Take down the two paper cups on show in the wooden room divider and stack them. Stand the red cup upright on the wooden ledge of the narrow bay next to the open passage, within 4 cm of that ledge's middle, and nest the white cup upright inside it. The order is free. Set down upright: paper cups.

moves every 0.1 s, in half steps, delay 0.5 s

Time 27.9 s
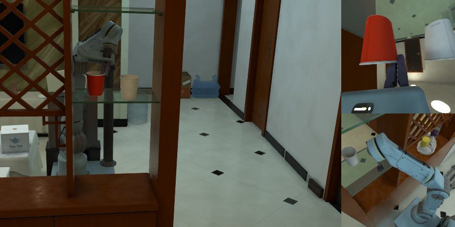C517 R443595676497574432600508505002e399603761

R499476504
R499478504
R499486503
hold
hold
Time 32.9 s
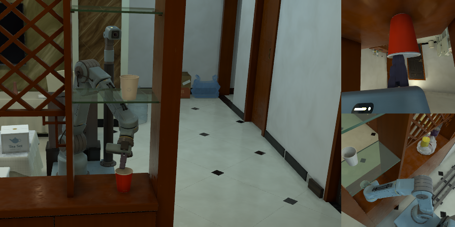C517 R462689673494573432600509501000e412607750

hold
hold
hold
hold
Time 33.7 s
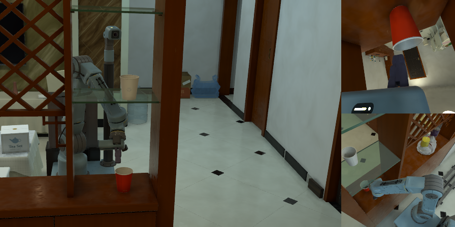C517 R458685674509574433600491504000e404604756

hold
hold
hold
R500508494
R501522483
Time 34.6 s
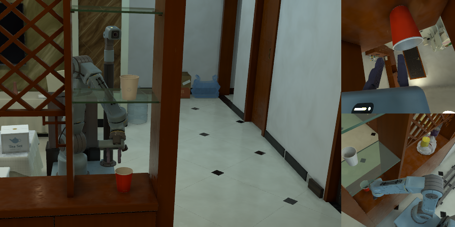C517 R458685673509574433600491504032e404604756

R496514489
hold
hold
hold
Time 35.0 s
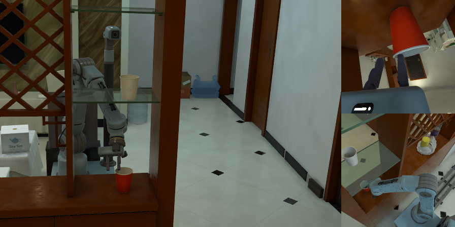C517 R458692668509574434600491504032e408606751

R500500500500498500468
hold
hold
hold
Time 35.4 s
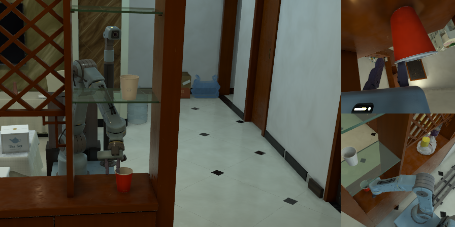C517 R458694666509574434600491504032e410607748

hold
hold
hold
hold
R499490503
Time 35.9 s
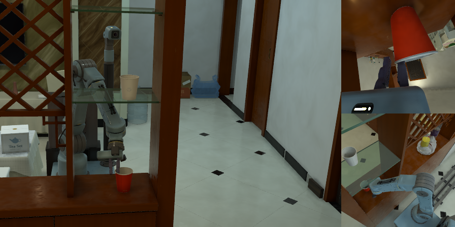C517 R458694666510574434600491505009e409607749

R495476506
R494474506
R496486501
hold
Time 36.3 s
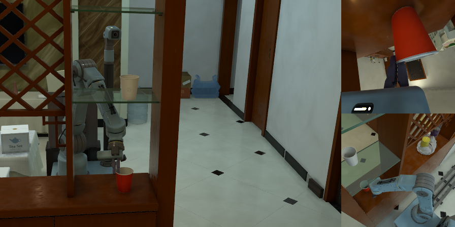C517 R458694666510574434599491505002e409607749

R500500500
hold
R491498505500502500500
R474498510500504500500
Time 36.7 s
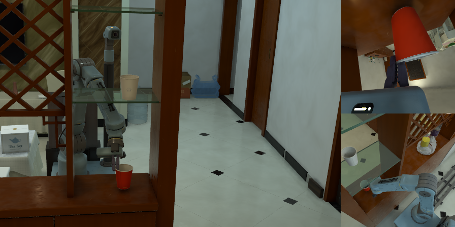C517 R457690667510574434599491505002e407606751

R459498515497504499500
R455500516497504499500
R464508513500504500500
R480518508
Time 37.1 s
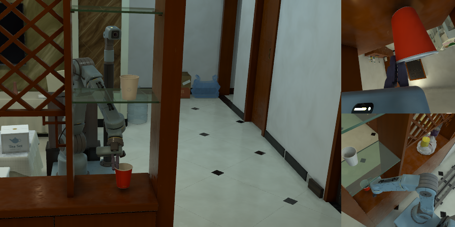C517 R457690667510574434600491505002e407605751

R490518503
R498510501
hold
hold
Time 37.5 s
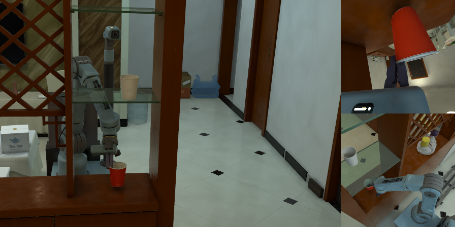C517 R449690670508573433600491502002e403604755

hold
R500502500
R500506500
R500508500
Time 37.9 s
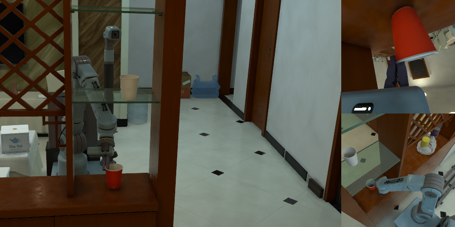C517 R446692671508574433600491501002e403604755

R500508500
R500510500
R500510500
R500500500
hold
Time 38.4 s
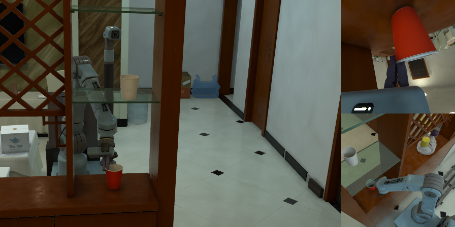C517 R446693671508574433600491501002e403604755

hold
hold
hold
hold
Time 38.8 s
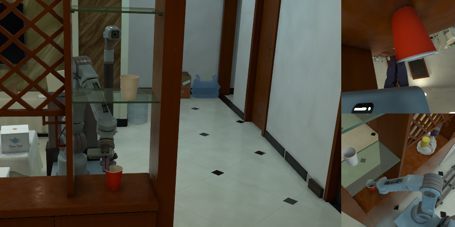C517 R446694671508573432600490501002e404604754

R500500500500500500526
hold
hold
hold
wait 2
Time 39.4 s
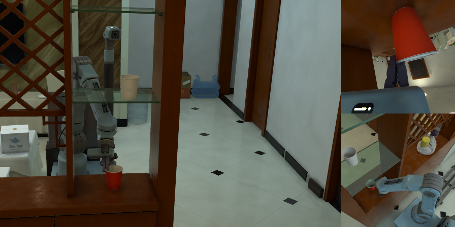C517 R446694671508574433600491501002e403604754

R501496504
R504486513
R506474525
R503458543
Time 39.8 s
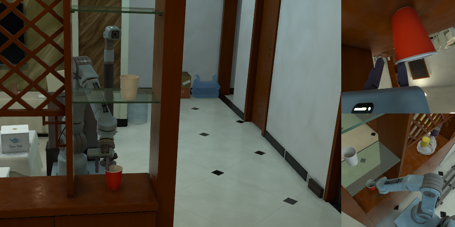C517 R446694671508574433600491501032e403604754

R498446561
R496442581
R495444592
R494444596501500502500
R496442594
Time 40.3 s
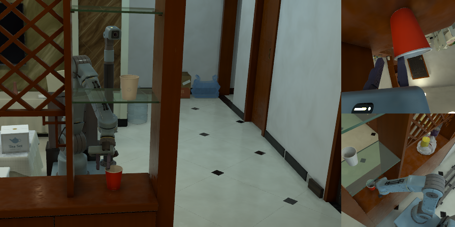C517 R447691674508574433600491501032e401604758

R498436589
R502428581498500501500
R506418572
R510410558
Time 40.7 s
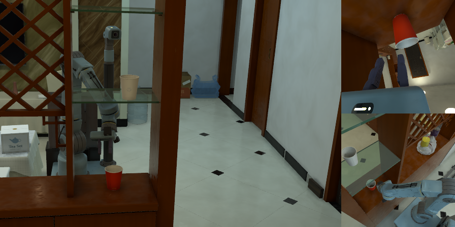C517 R446681688508574433600490501032e390602773

R513402542e478506511
R518394530498500501500e492502500
R522392516
R523390507496500501500
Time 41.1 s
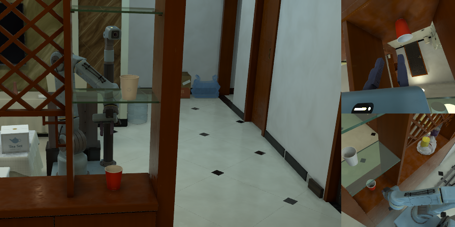C517 R445665710507573432600491501032e376604787

R523390501
R523390499
R525388499498500501500
R525390494496500499500
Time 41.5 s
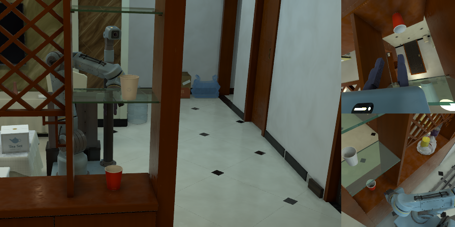C517 R448644721507573432600491501032e370605790

R524392484496500499500
R521396468496500501500
R521412441
R518432417497500499500
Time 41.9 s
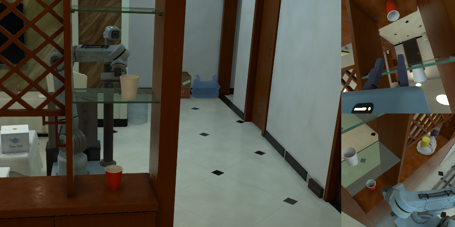C517 R452621722507572431600491502032e376604788

R514458397
R507478389
R505492383498500501500
R503498388
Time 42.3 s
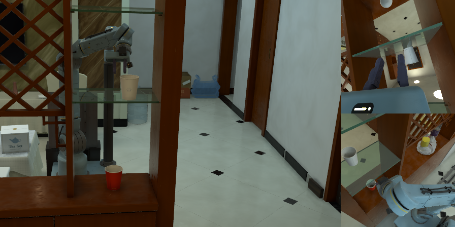C517 R457597720508571430600492502032e387602780

R501500403
R503500422
R502500441
R501500458499498498500
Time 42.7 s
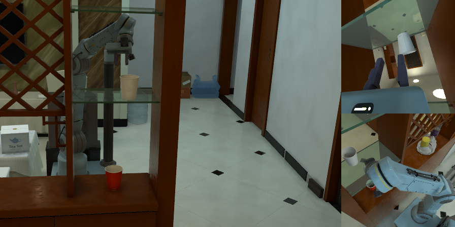C517 R460587701508571430600491503032e400603766

R500498481
R499498496
hold
R500500500
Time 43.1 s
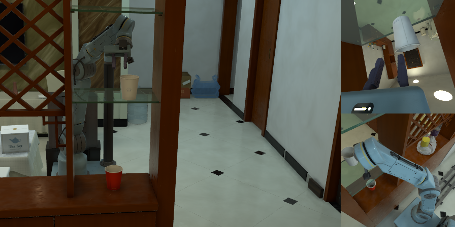C517 R461587680508571430600492503032e408605752

hold
hold
R500510487
R500522475
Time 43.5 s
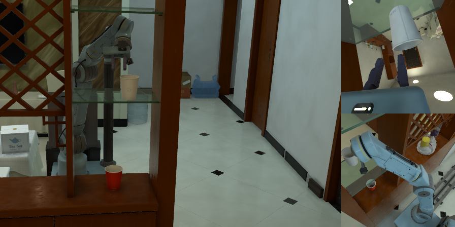C517 R461587675509570430600491504032e410607748

R499528471
R498526473
R496520480
R495516485
R498508492
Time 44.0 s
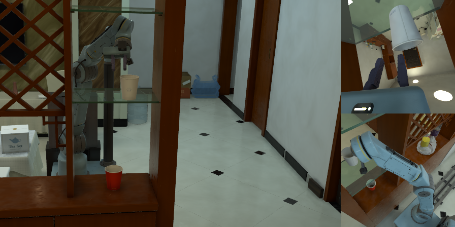C517 R461588674509570429600491504032e410607748

hold
hold
hold
R498500501500500500468
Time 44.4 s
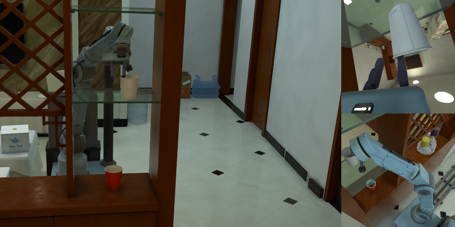C517 R461593668509570429600491504032e408607748

hold
hold
hold
hold
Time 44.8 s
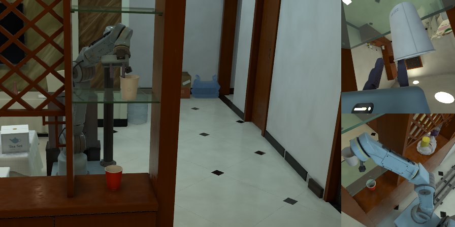C517 R461594667509570429600491504032e408606748

hold
hold
hold
R500498500
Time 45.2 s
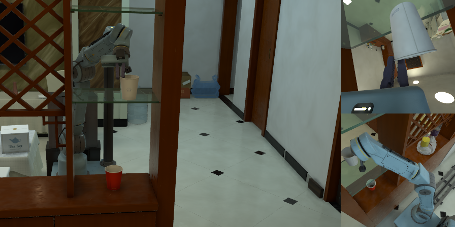C517 R460594667509570429600491504002e407606748

R500488500
R499478503498500501500
R499474503
R497476505
R501488502
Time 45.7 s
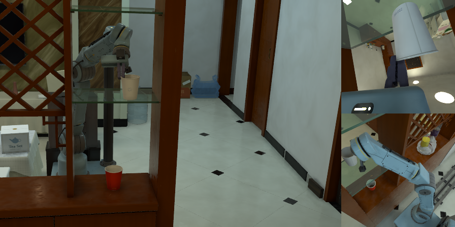C517 R460594667509570429600491504001e407606748

R500496500
hold
hold
R525500507
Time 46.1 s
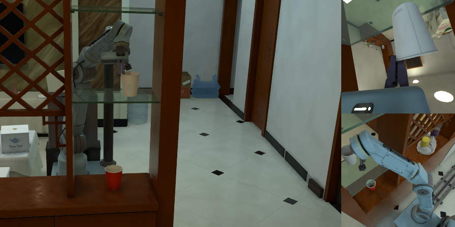C517 R460590667509570429600492504001e410607746

R547500517
R552502538
R534500563
R508496587
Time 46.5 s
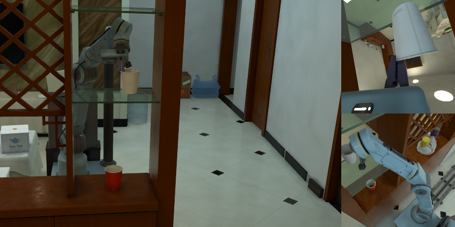C517 R460589668509570429600492504001e411608745

R492498601497500499500
R481500607
R479500607500502500500
R482502604501502502500
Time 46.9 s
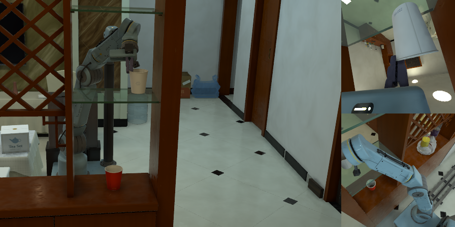C517 R469589674509570429600492504001e416609745

R482506604498502501500
R476524598
R469546583498500501500
R466572552498500501500
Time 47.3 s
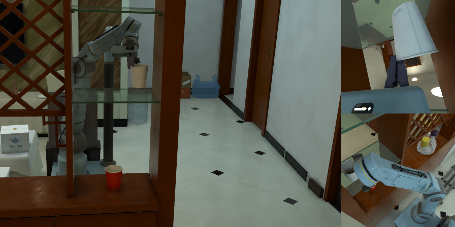C517 R466589695509568428599491504001e406604760

R465592523
R466600504500502500500
R466602498e444510528
R465602496498500501500
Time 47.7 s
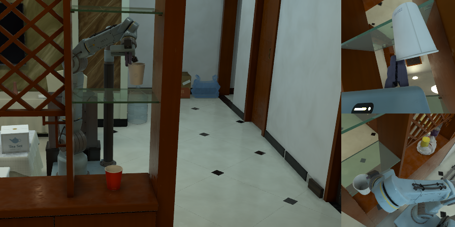C517 R462592717508567426600491503001e394602773

R465602494498500501500
R465600496
R467602496498502501500
R468602491e476506510
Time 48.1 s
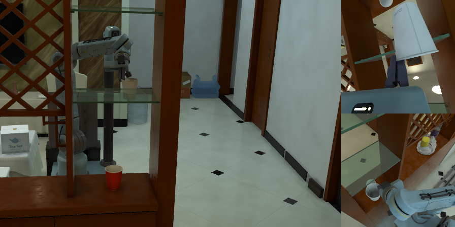C517 R454612721508566425600491502001e379603785

R468600485e482504503
R473596468500500500500e499500496
R481588452e519494488
R491572432498500501500e538486475
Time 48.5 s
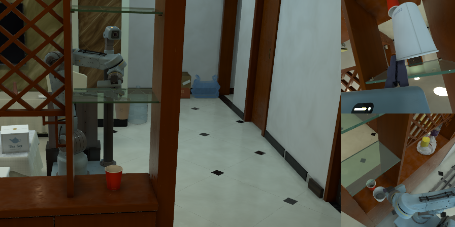C517 R447634720507565424600491502001e369606790

R498554419e551484463
R506534419
R510518426
R509506443499502498500
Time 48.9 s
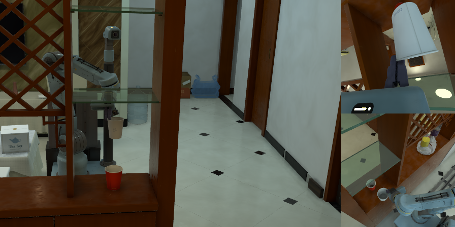C517 R441655714507563423600491502001e366607791

R508502458
R505498475
hold
hold
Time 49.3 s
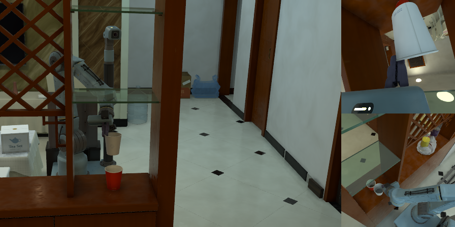C517 R441666698507563423600492502001e376603784

hold
R505502475
R510502451500498500500
R513506435
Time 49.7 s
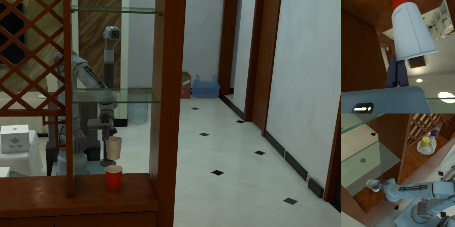C517 R443667690506563423600491501001e382602778

R511508436
R509520447503500501500
R505534461506500500500
R501554477510500499500
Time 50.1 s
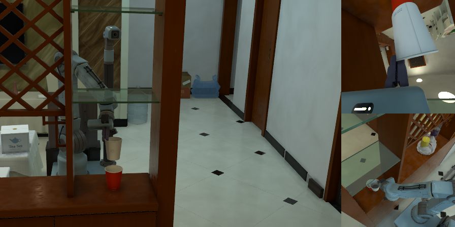C517 R443667686507563422600491501001e384602777

R500568487515500500500
R501568496
R498560501504500501500
R499544503
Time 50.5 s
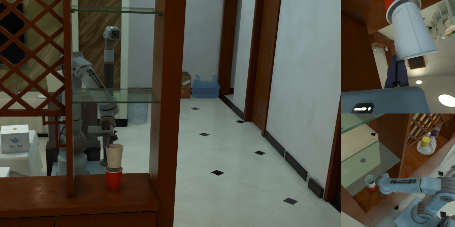C517 R446670674507564424600492502001e392602769

R501530502
R501516502
hold
hold
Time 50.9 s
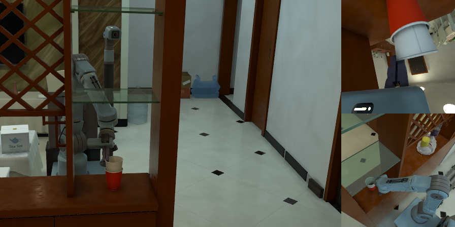C517 R446684671507570428600492501001e399603761

hold
R500500500500500500530
hold
hold
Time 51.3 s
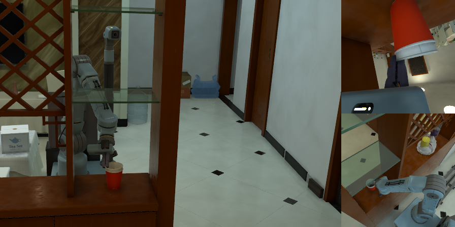C517 R446690671507570429600492501001e402604758

hold
hold
hold
R501494504
R506484513
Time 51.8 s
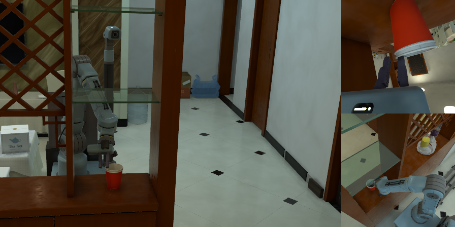C517 R446690671507570429600492501023e402604758

R505470530
R501458550
R492450568
R487446579
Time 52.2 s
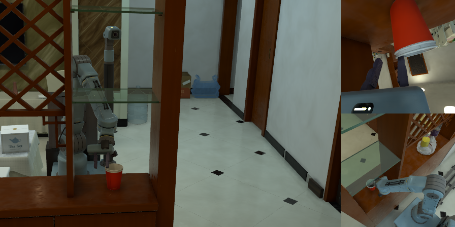C517 R446690671507570429600492501036e402604758

R485448586
R482448591
R483452585e425510555
R483458574
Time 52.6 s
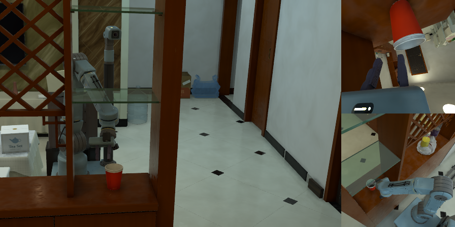C517 R446684678507570429600492501036e397602764

R487466560
R492474549
R495482531
hold
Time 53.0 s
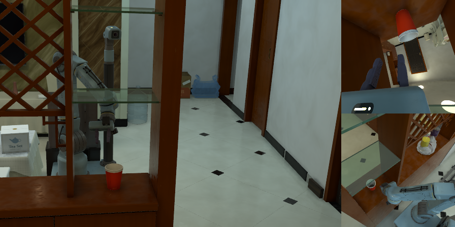C517 R442671699507570429600491501036e382602779

hold
R501502497498500501500
R500500500
hold
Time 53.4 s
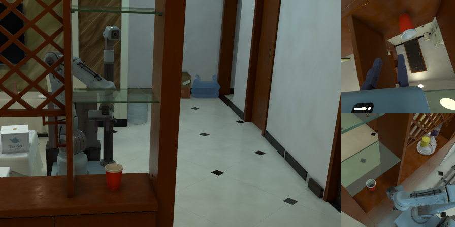C517 R440664711507570429600491501036e370605787

R500500500
hold
hold
hold
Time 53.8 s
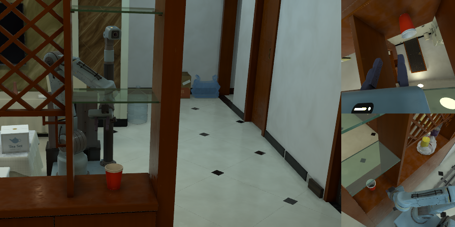C517 R440663712507570429600491501036e369605788

hold
hold
hold
hold
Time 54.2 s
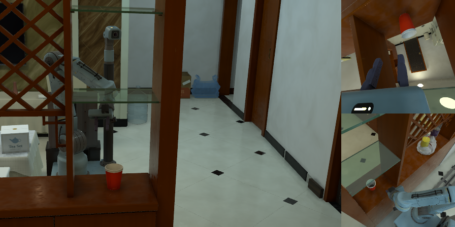C517 R440663712507570429600491501036e368605788

hold
hold
hold
hold
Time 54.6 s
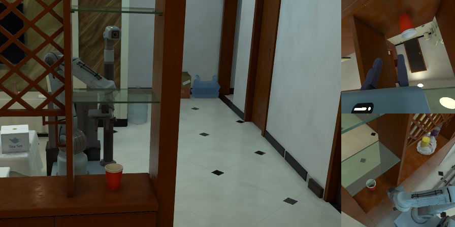C517 R440663712507570429600491501036e368605788

done
